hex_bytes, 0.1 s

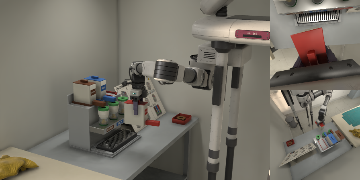R 19 646 1833, 1 100 -2, 36 2 93, 56. Base. Camera 878, 0 28 96, 100 0 0

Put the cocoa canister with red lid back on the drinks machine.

84D8A172081D7FA8208B6800800800
